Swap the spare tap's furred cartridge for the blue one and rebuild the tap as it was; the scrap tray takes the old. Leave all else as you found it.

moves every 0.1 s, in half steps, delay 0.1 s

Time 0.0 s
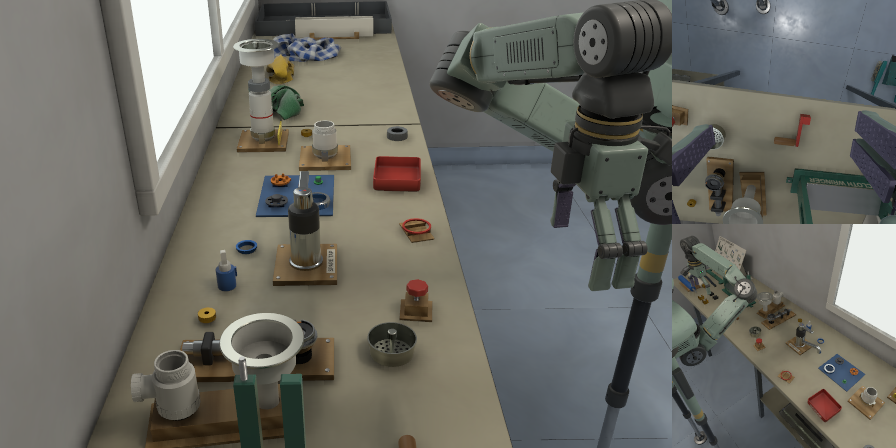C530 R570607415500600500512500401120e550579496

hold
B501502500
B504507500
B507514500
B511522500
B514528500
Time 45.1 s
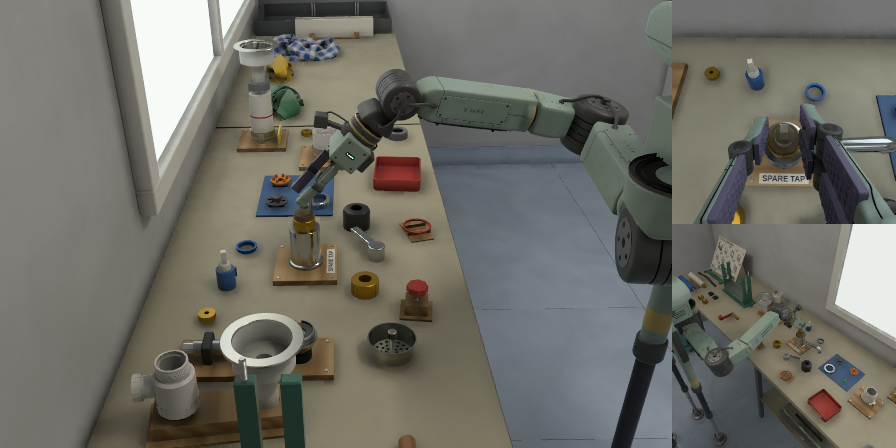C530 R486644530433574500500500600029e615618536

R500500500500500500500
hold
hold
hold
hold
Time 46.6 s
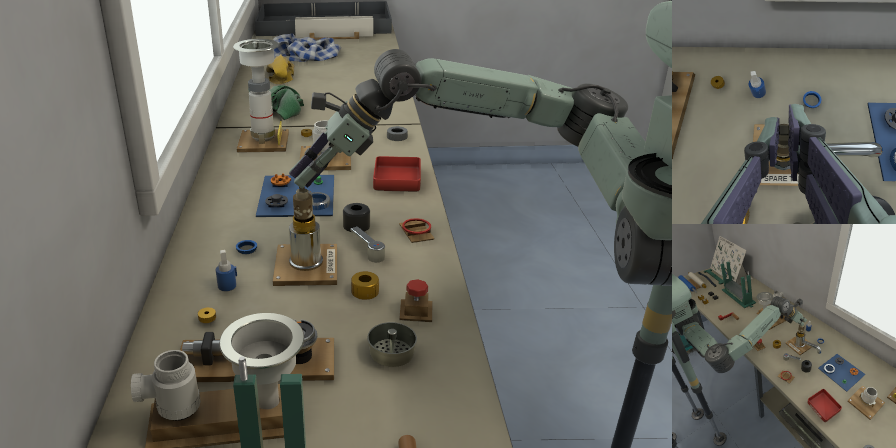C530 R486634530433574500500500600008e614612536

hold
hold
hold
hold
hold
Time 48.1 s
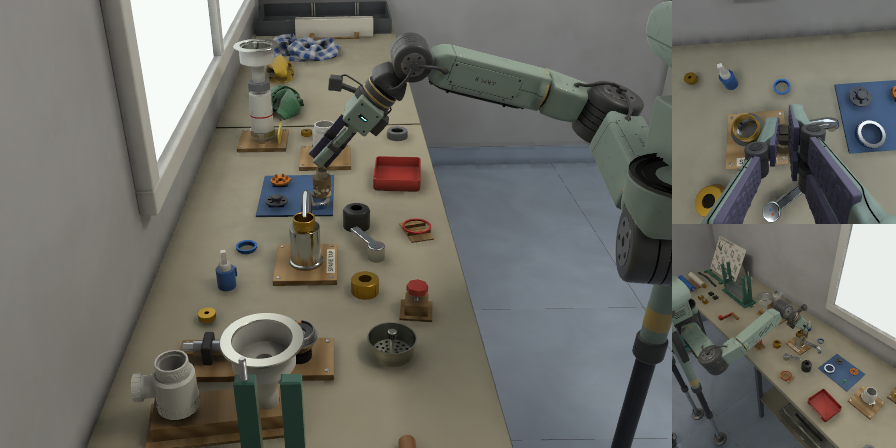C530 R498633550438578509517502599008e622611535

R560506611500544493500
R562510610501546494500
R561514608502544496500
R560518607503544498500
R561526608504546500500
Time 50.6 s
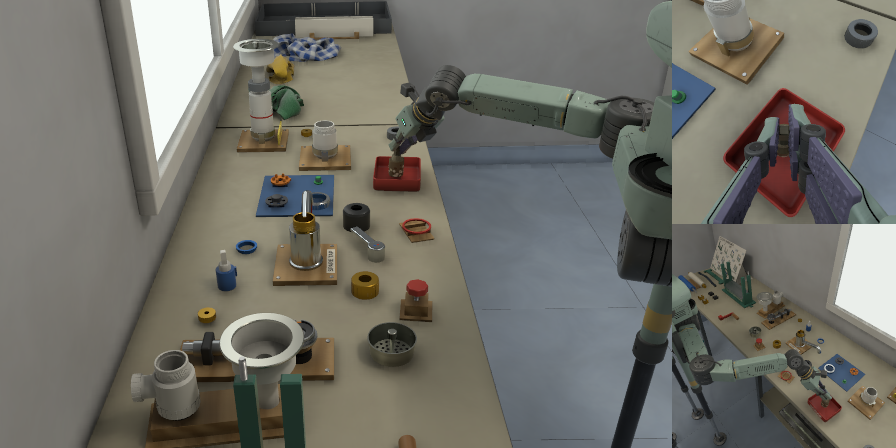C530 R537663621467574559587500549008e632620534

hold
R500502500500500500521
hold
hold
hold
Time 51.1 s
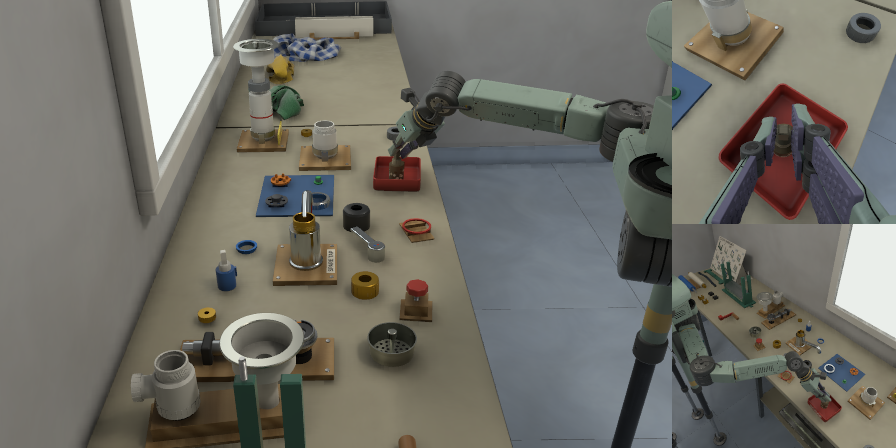C530 R537664621468574559587500549022e632620534

hold
hold
hold
hold
R503480493
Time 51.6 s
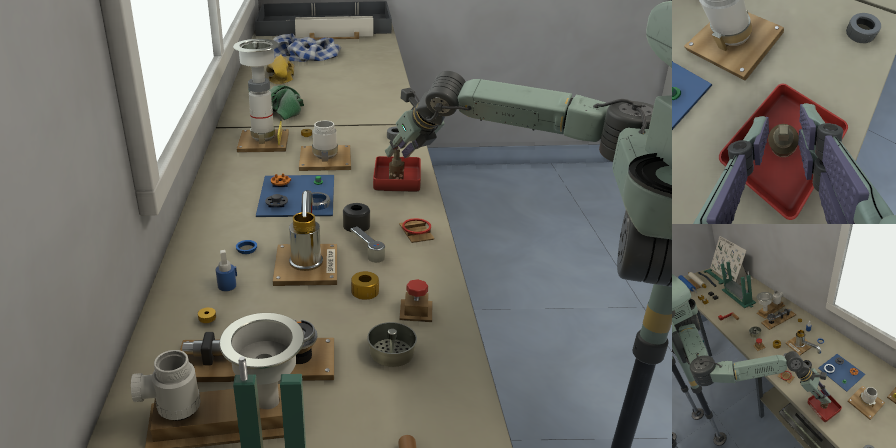C530 R537664621468574559587500549030e632620534

R505460485
R499448472
R486450459
R466448444497502499500
R451450427497504499533
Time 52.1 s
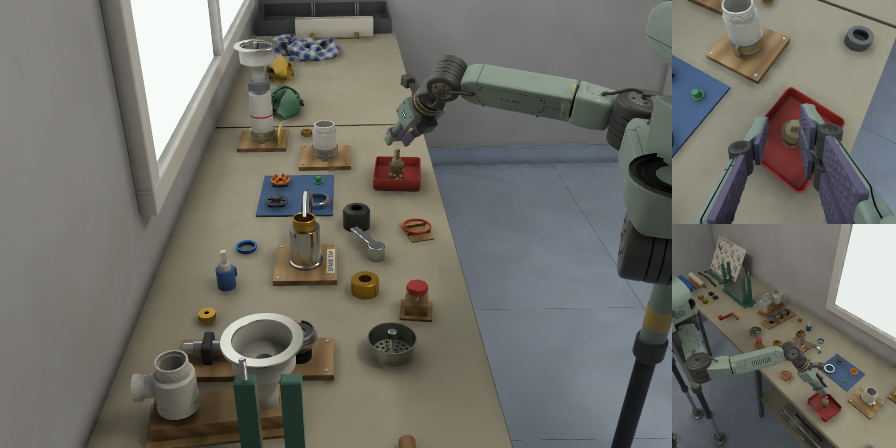C530 R535652614468574559588500548030e634615533

R440456418500506500500
R434464412500506500500
R432474410499508498500
R431480411499508498500
R428486411500508500500
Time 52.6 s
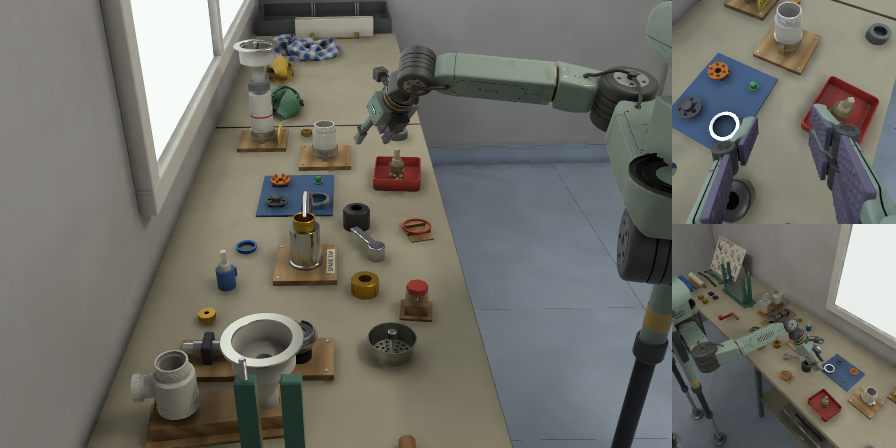C530 R517642588472575560591500542059e622604534

R427490409498508501500
R430496410498508501500
R431500411500508500500
R429506412499508498500
R427508409499506498500
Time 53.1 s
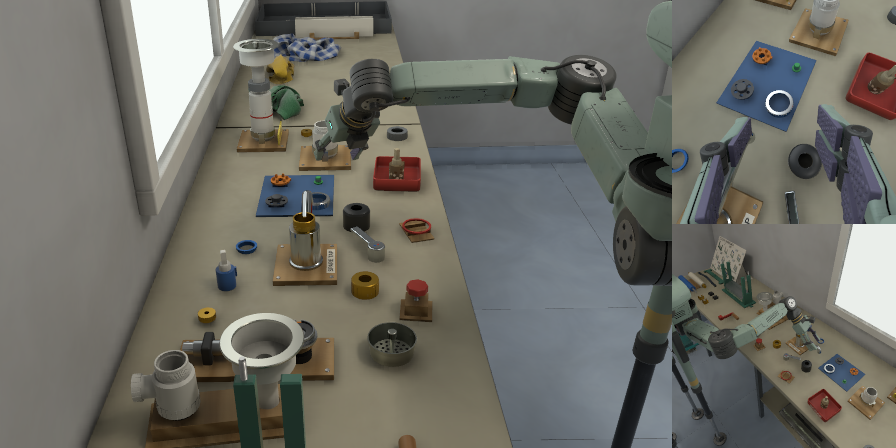C530 R497641563477575562594500535063e601599533

R429512412500506500500
R430514414500508500500
R428518411500508500500
R427520409500508500500
R429522412500508500500
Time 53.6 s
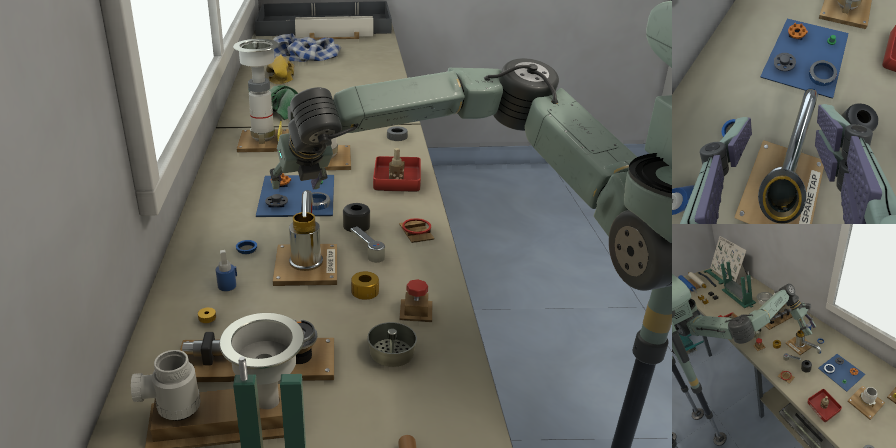C530 R477645539482575564596500528063e575600526

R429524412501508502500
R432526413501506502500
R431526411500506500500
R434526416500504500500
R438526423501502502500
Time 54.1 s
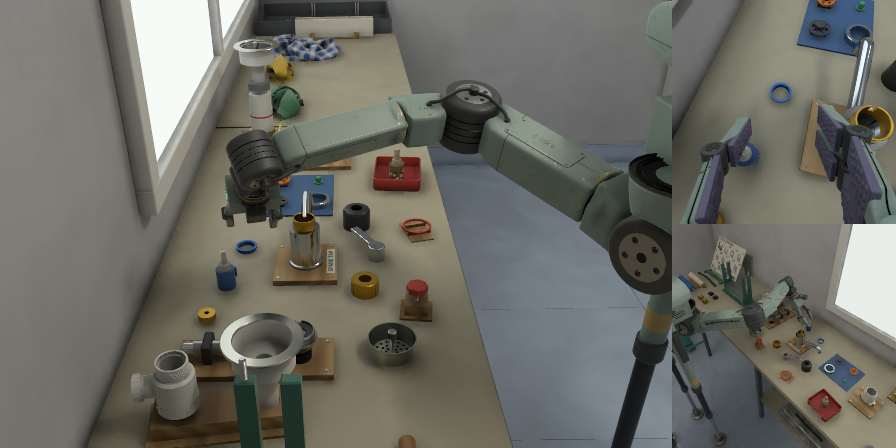C530 R458652515486575565598500521063e550605510

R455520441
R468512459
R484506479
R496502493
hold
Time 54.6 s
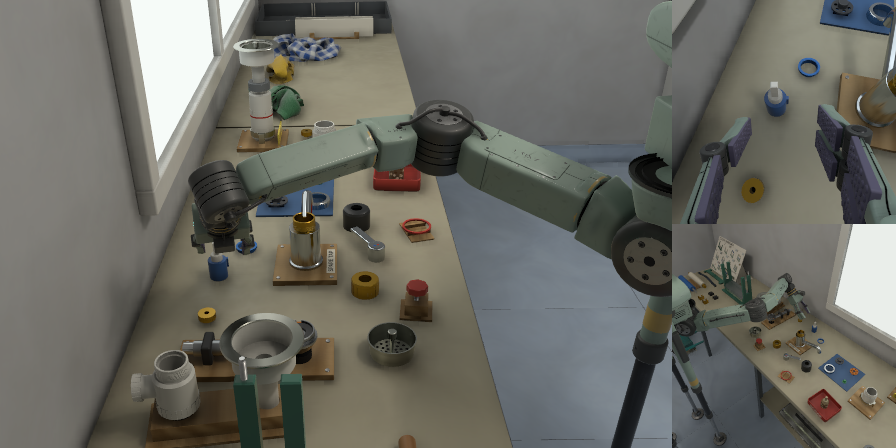C530 R451656505486574566598500521063e542607502

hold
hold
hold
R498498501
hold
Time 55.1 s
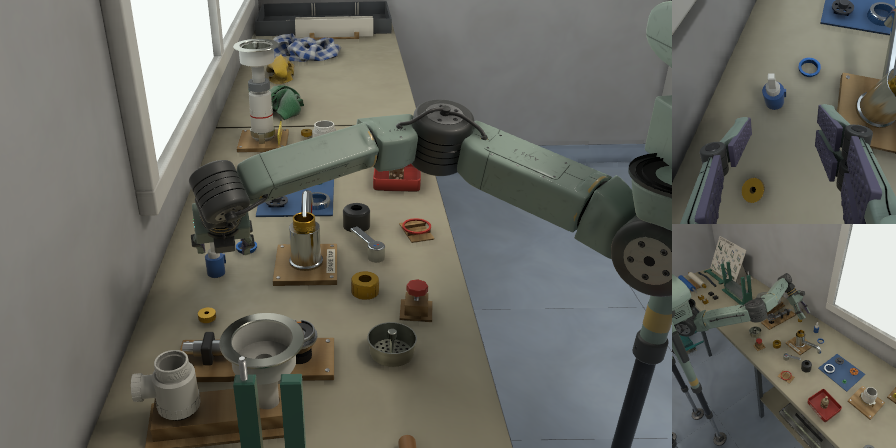C530 R450655505486574565598500521063e542607502

hold
hold
R490500518500500500471
R478500540
R471504555500498500500
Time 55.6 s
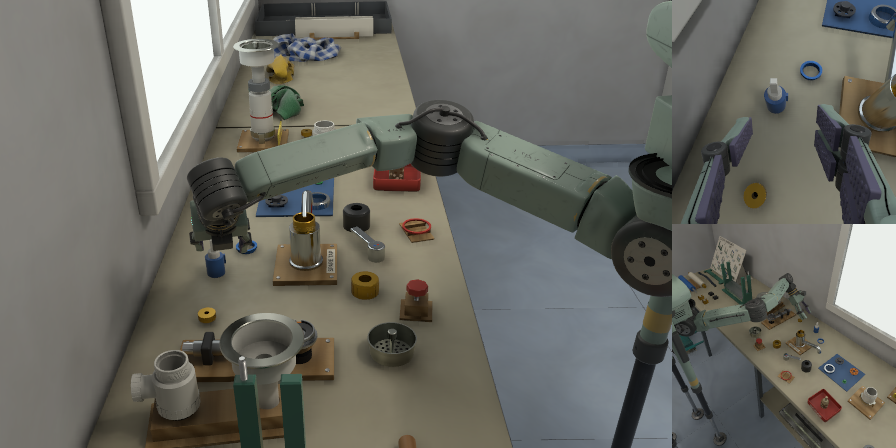C530 R448655509486574565598500521055e541608501

R467510559500496500500
R475526557500496500500
R485540548
R492538536
R493528526
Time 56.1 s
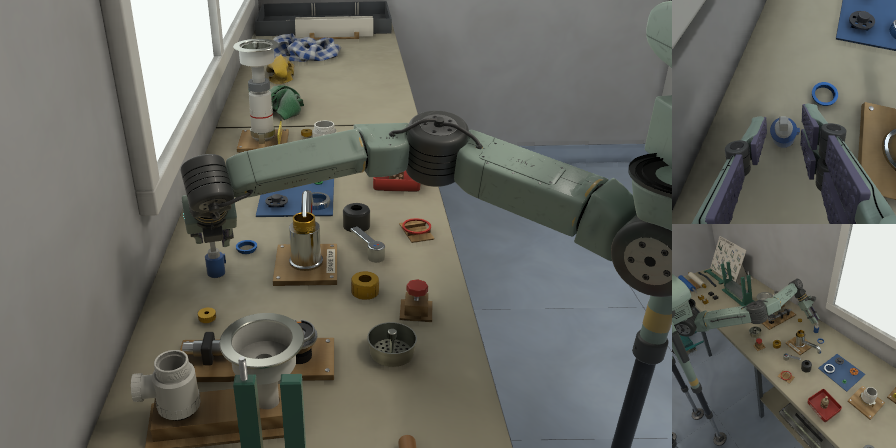C530 R442662523485574565597500523034e540612501

R495516515
R499506506
R501502502
hold
hold
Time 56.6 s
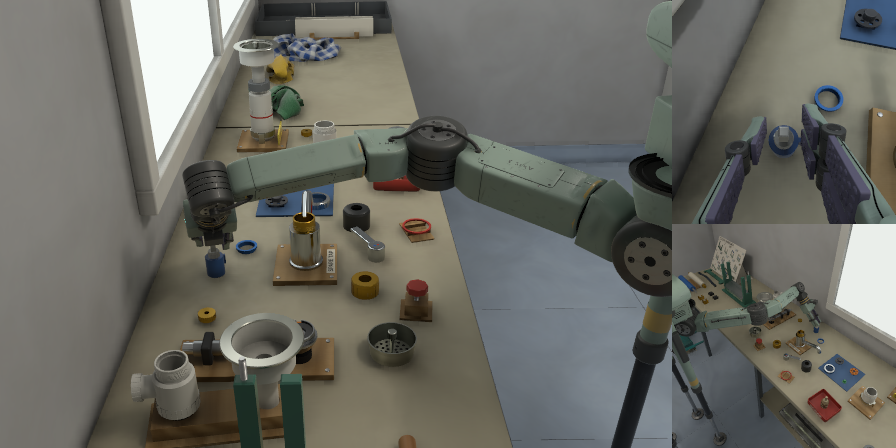C530 R442664525484574565597500523034e540614502

R500500500500500500466
hold
hold
hold
hold
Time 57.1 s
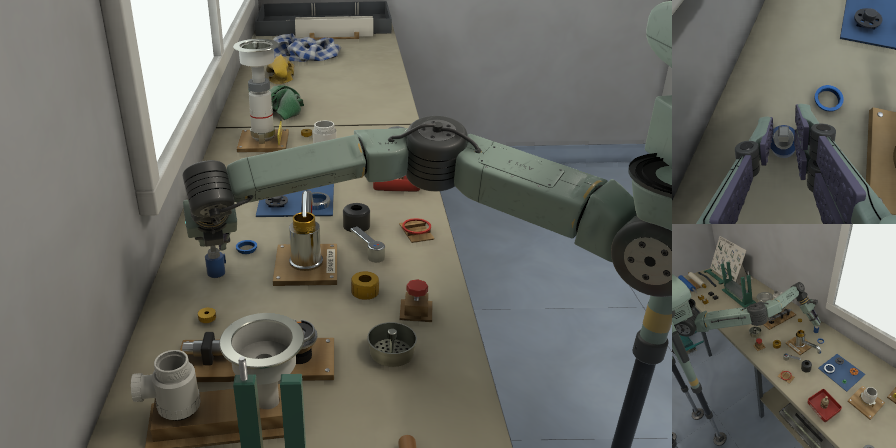C530 R442664525484574565597500523017e540614502

hold
hold
hold
hold
hold
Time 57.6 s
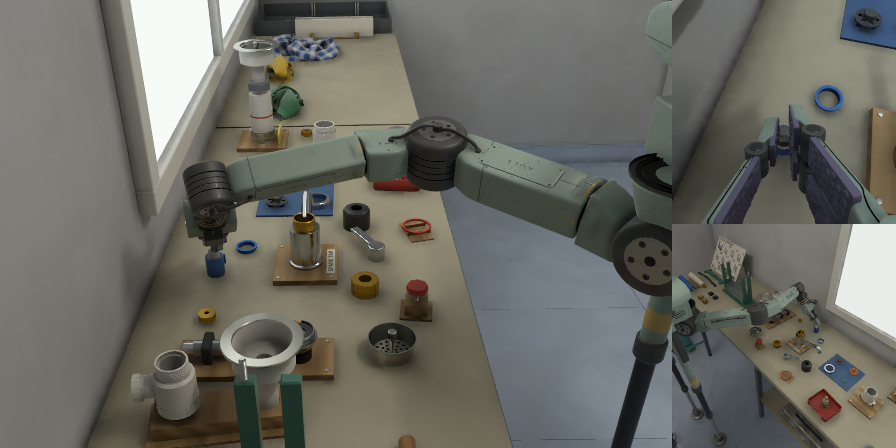C530 R442664525484574565597500523009e540614502

R500480500
R502456499499496498500
R510434501494482494500
R521422503488466493500
R538414507485448491500
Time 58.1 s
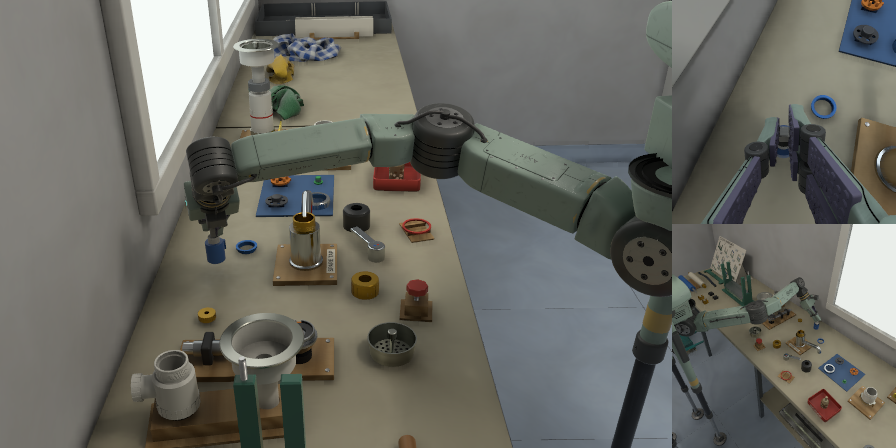C530 R443654525480577561595498532008e542609503

R554416506484432489500
R568424509487424494500
R578436509490420499500
R589448512494418506500
R593460511499422510500
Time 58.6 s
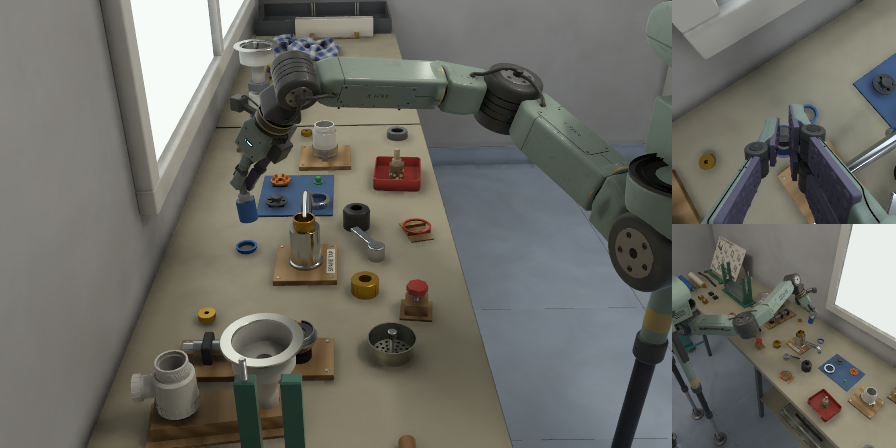C530 R463632527450583526548501588008e580601528

R594476513503428515500
R586490511504440517500e617574534
R571504511504458514500
R556516509504476509500
R533528503502490503500
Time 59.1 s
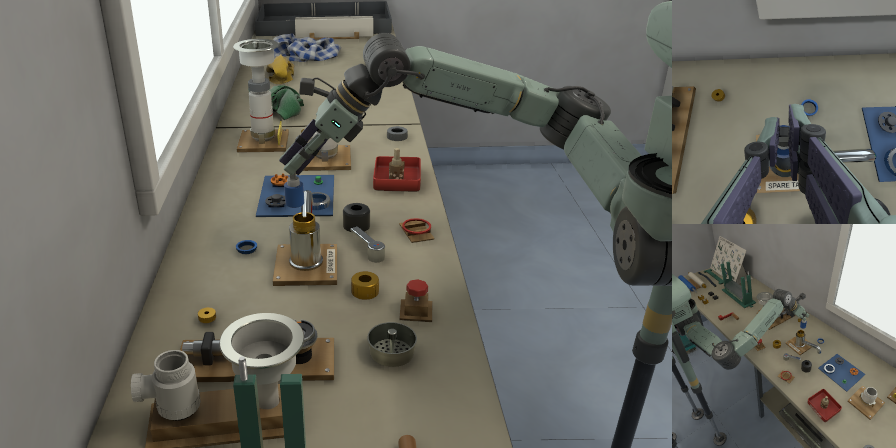C530 R484630530433574501502500600008e610617536

R513534501500496500500
R504524502
hold
R502500499
hold
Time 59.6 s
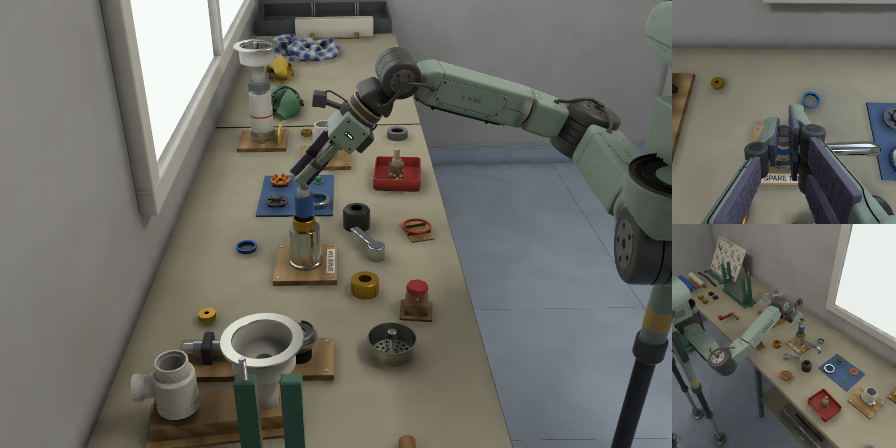C530 R486635530433574500501500600008e612620537

hold
hold
R498508501
R497518502
R497524499
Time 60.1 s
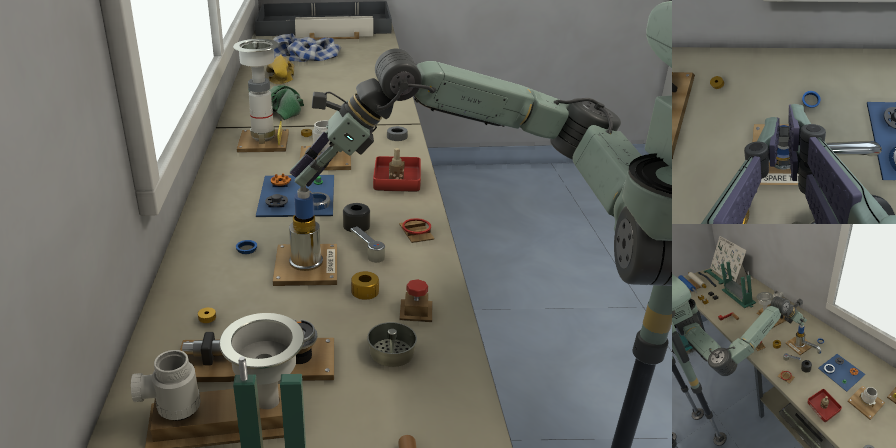C530 R486637530433574500501500600008e612621537

R499526498
R500530500
R498534501
R498534501
R498534501
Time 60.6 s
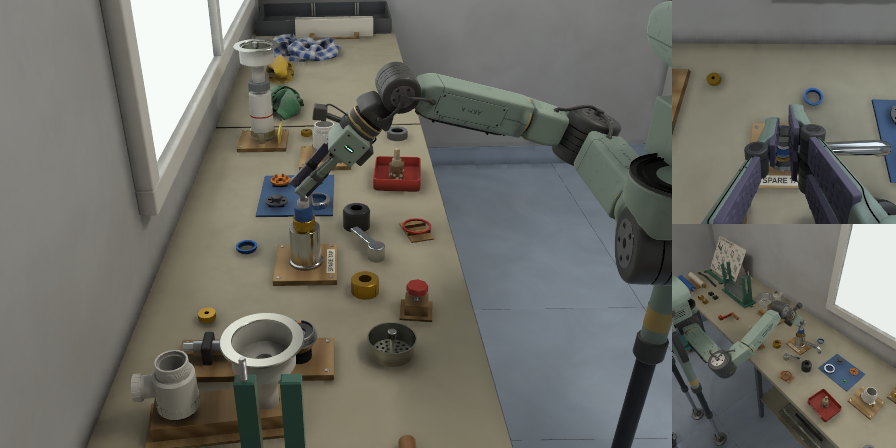C530 R486642530433574500501500600008e613624537

R498534501
R498532501
R498524501
hold
hold
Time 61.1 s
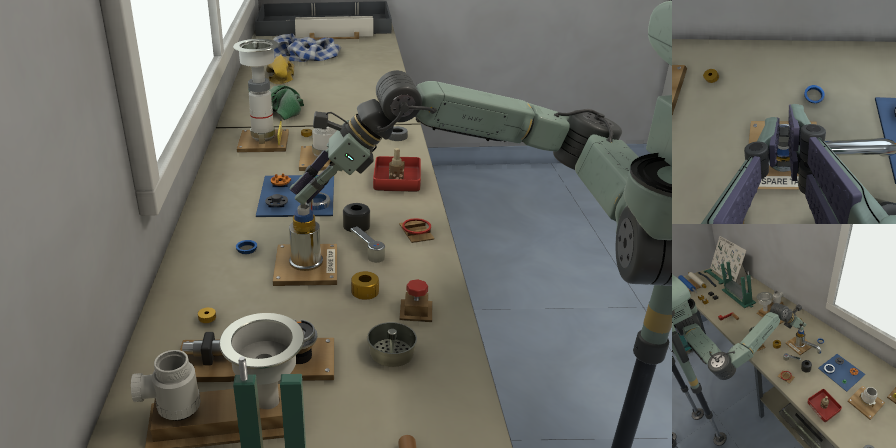C530 R486644530432573501501500600008e613626537

R499512503
R499502503500500496525
R499500503
hold
hold
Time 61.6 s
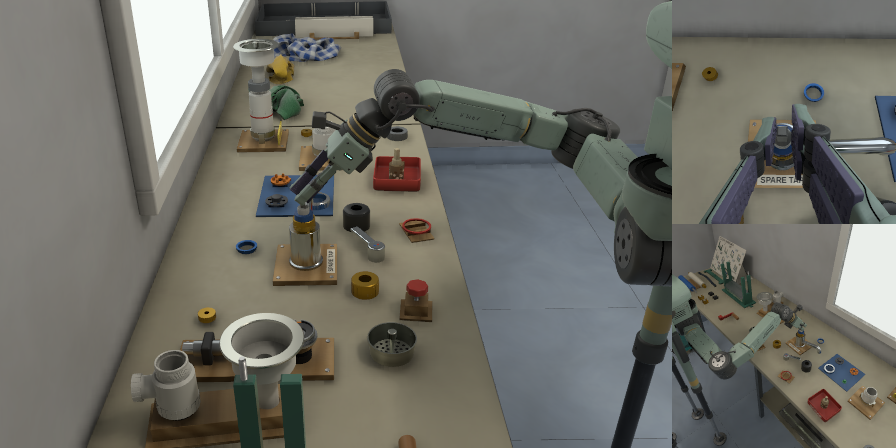C530 R486645530433575500501500600022e613625537

hold
hold
R502496499
R509478499
R516460499503498501500
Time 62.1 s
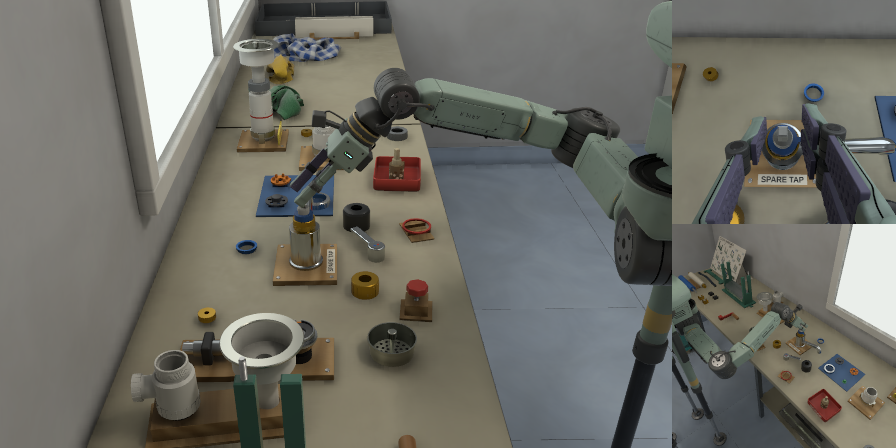C530 R486642530433575500501500600034e613624537

R527448494516482495500
R536448489532462487500
R539470479542444480500
R539492472550430477500
R534516471551424476500
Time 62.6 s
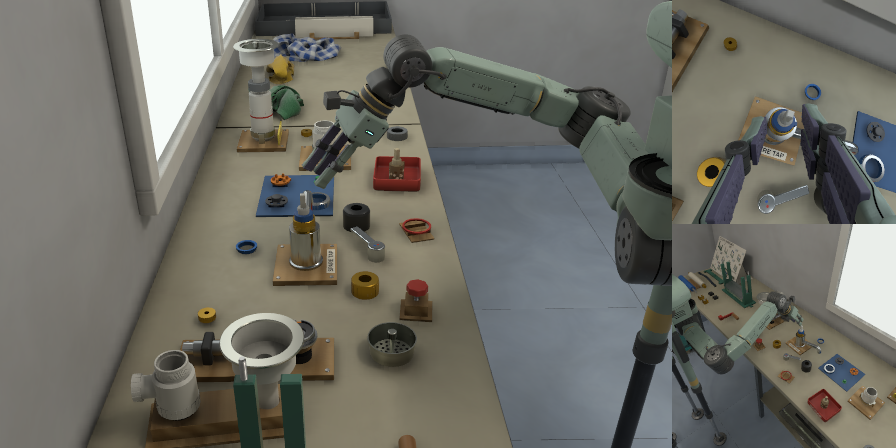C530 R495633527441581500467476592034e615615536

R531530470550418475535
R526540471545416473500
R523542473542412473500
R521544477538410473500
R521546477533410474500
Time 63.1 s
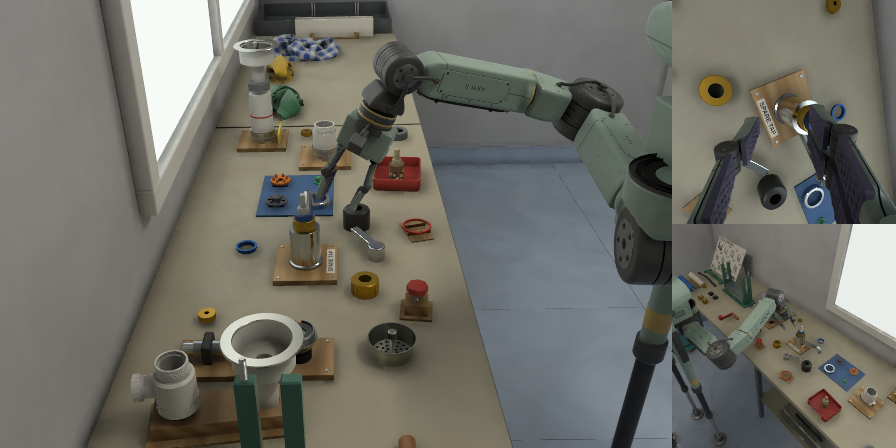C530 R503643519465594500408465516056e610611536

R519546478529408474500
R519546478524408475500
R517546479520406475500
R517546479515406476500
R519546481509412477500
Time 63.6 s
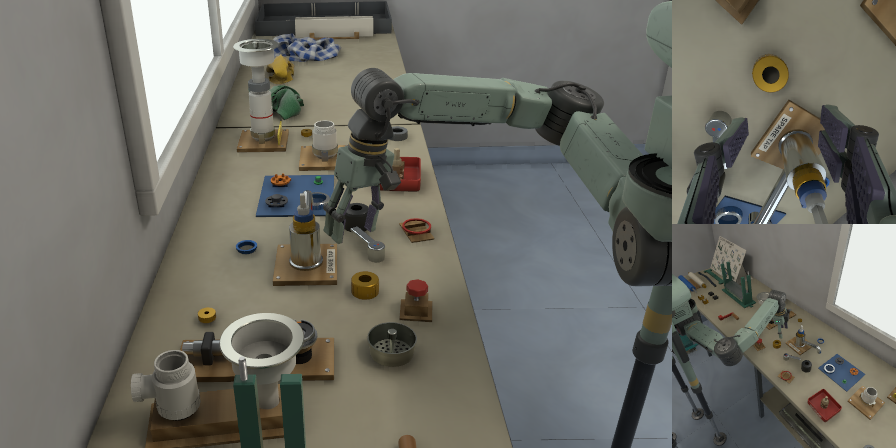C530 R508656513488599500427491432069e601612535

R520548480505418478500
R519544481503444486500
R515538483502468492500
R510522489
hold
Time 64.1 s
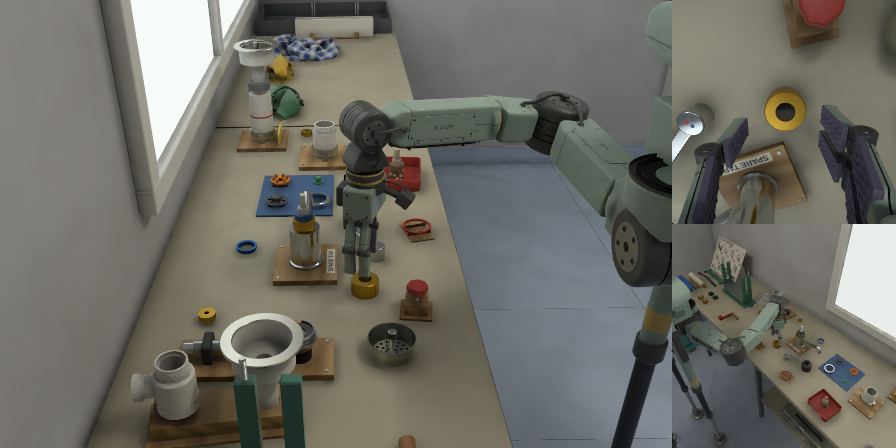C530 R512666508500600500465500406069e598616535

R500500500500500500500
hold
R500502500
R500516500
R500532500
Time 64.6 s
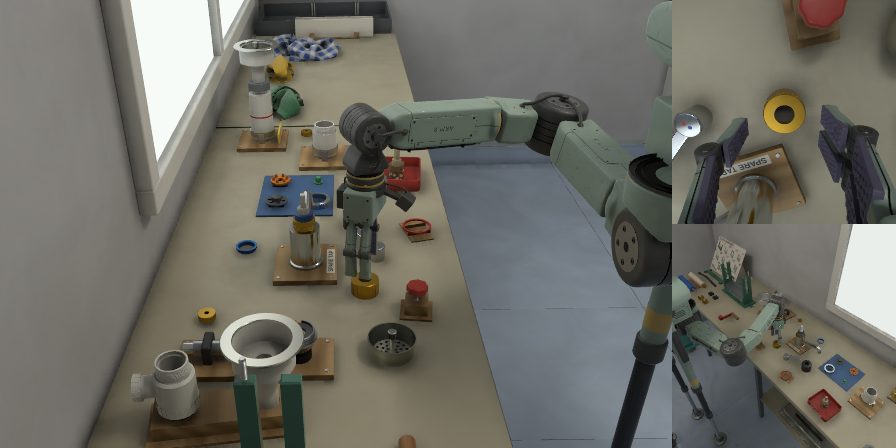C530 R512667508500600500465500406069e598617535

R500546500
R500548500
R500542500
R500532500
R500518500
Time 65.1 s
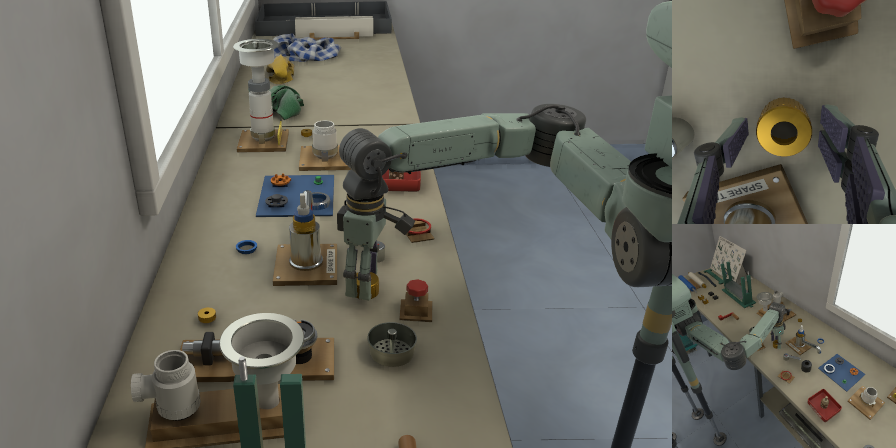C530 R512679508500600500465500406069e598622536

R500508500
hold
hold
R500500500500500500475
hold
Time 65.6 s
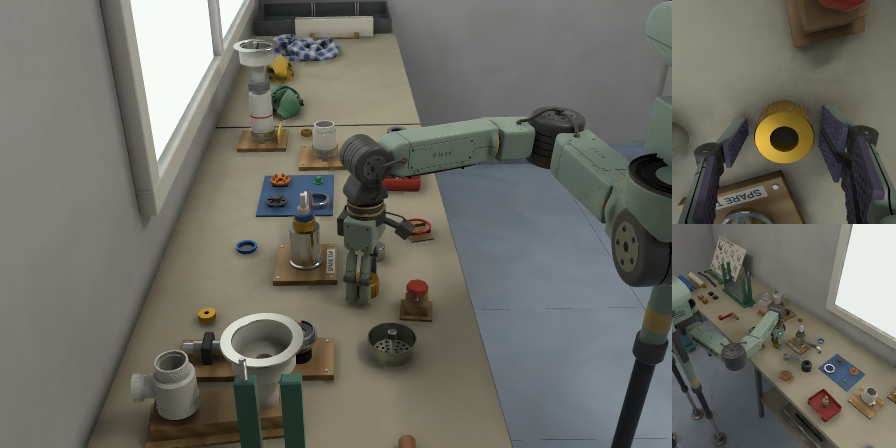C530 R512680508500600500465500406068e598623536

hold
hold
hold
hold
hold
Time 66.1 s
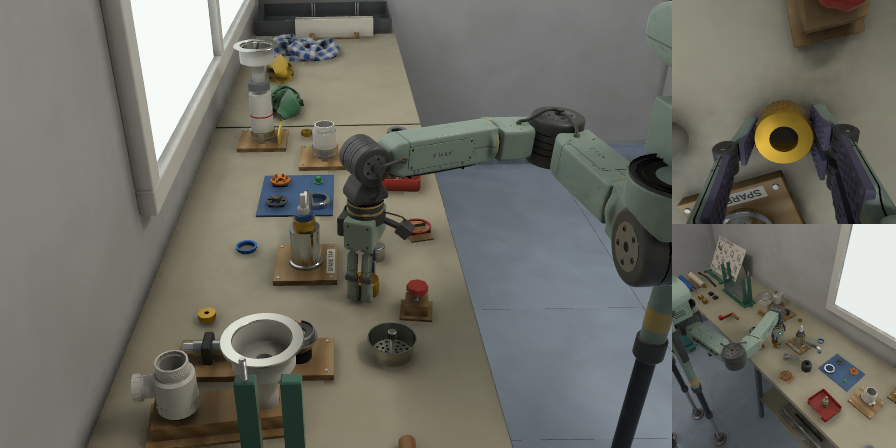C530 R512680508500600500465500406049e598623536

R500500500500500500494
hold
hold
hold
hold
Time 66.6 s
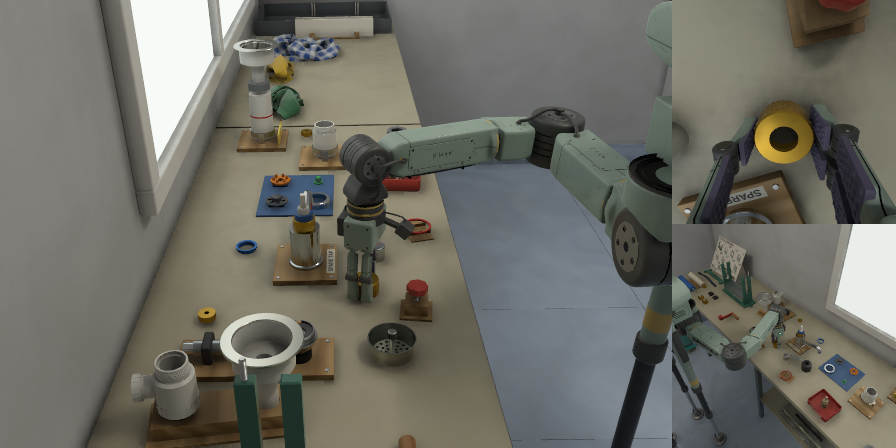C530 R512680508500600500465500406049e598623536

R498480501
R495456503
R486432511500504500500
R475414521500510500500
R467402526500514500500
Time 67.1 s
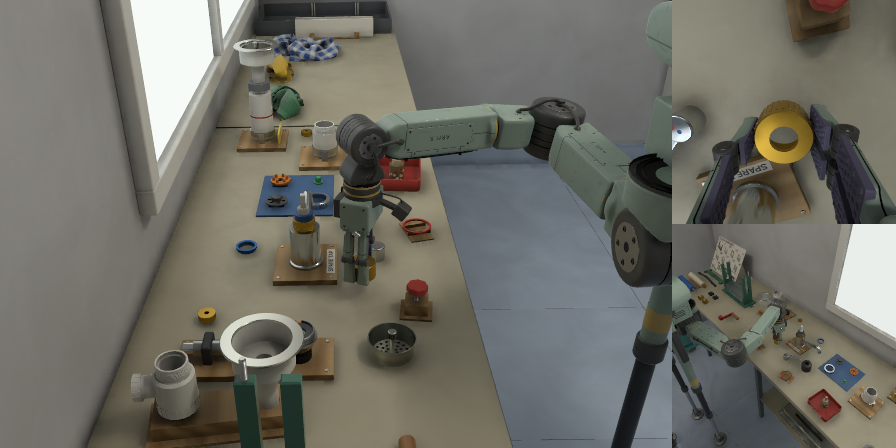C530 R509666510500600500462500408049e596616535

R462398529500518500500e469434485
R458398534500520500500e464422478
R455400537500518500500e459430474
R451406539501518502500
R448412541503518501500
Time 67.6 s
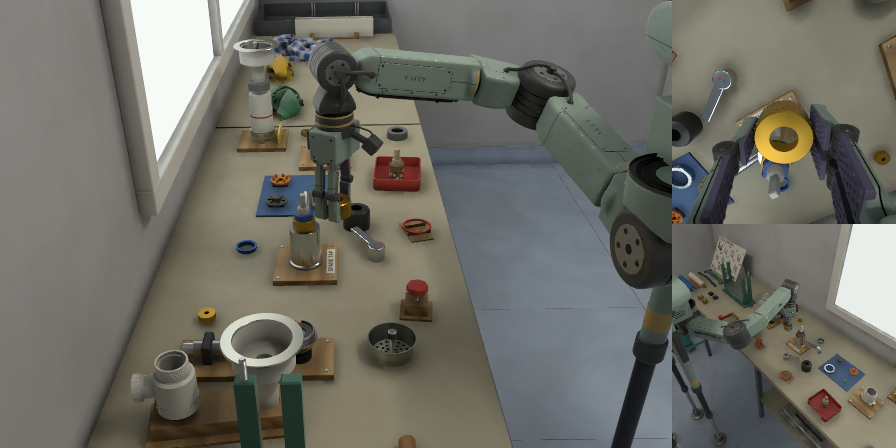C530 R497639520500600499446499416049e585598529

R452430540503516501500
R456454535501512502500
R463484531501510502500
R470508524
R482536516503504501500
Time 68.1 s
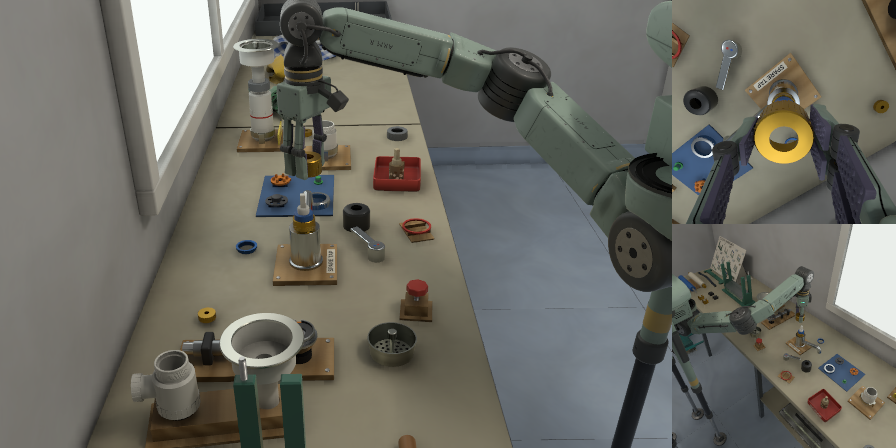C530 R487628528500600499437499422049e574593523

R489556509
R496564505
R498564501
R500556500
R500544500
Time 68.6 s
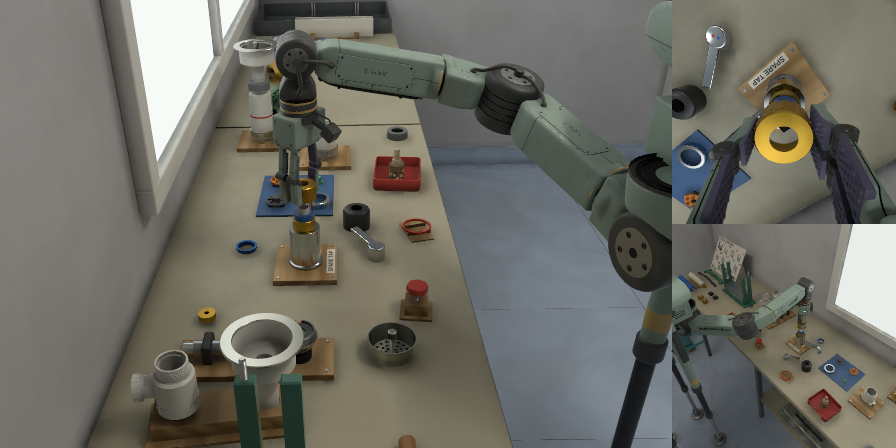C530 R485645530500600500437500423049e573601525

R502524499
hold
R500498500
hold
R500502500
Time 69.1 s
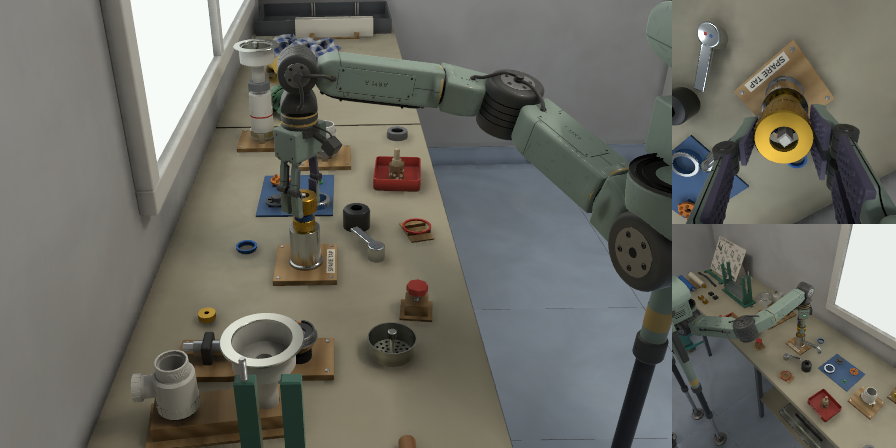C530 R485648530500600500436500423049e574603526

R500508500
R501516502
R501522502
R500522500
R500518500
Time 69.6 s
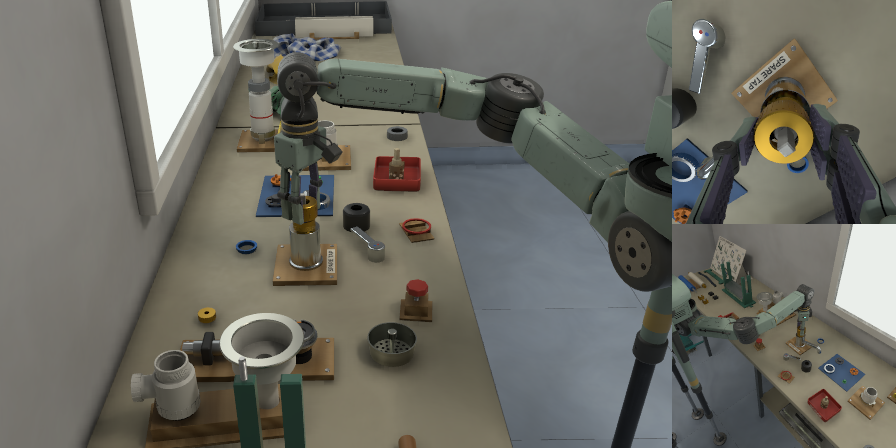C530 R485653530500600500437500423049e574605527

R501516502
R501510502
hold
hold
R501502502500536500500
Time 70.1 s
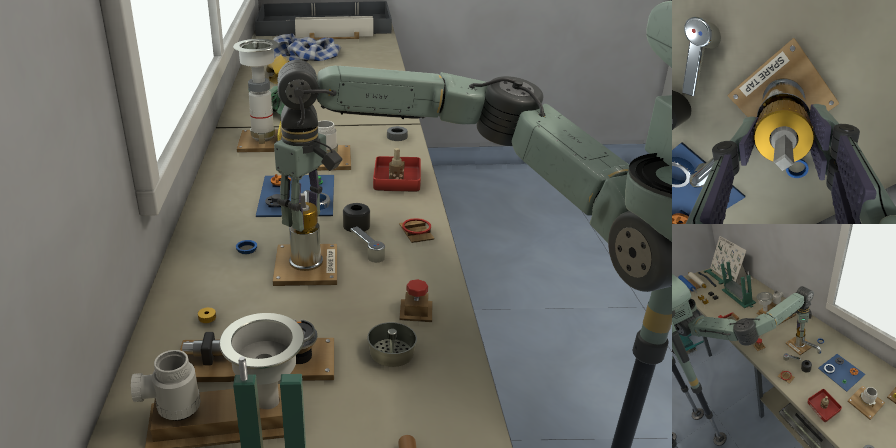C530 R485655530500600500437500423049e575606527

R501502502500572500500
R502502503500596500500
R502502503500612500500
R502502503500618500500
R502502503500618500500
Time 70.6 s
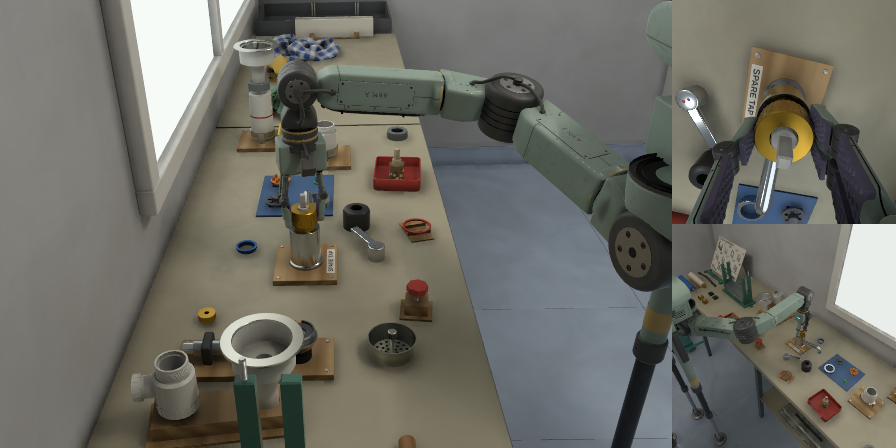C530 R485655530500600500400500501049e575604527

R502502503500620500500
R502502503500618500500
R502502503500620500500
R502502503500618500500
R502502503500620500500
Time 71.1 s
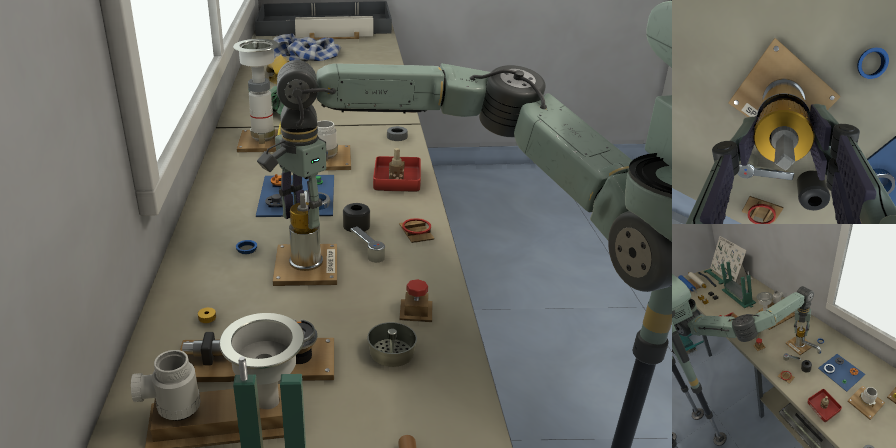C530 R485655530500600500457500590049e575601526

R502502503500620500500
R502502503500618500500
R502502503500618500500
R502502503500620500500
R500502504500620500500
